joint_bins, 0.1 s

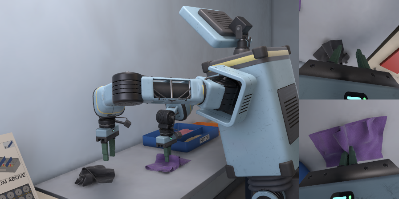R joints 93 4 -104 87 -99 75 -94, 400 47 29, -1 -1 -100, 0 100 -1, 3. L joints 122 62 -123 102 -85 72 -127, 455 383 133, 1 0 -100, -29 96 -1, 45. Torso joints 495. Base. Camera -460 1270 534, 61 -78 -14, -79 -61 -5

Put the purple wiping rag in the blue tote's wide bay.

131 129 130 130 131 131 128 0 128 128 128 128 128 128 128 105 128 128 128 128
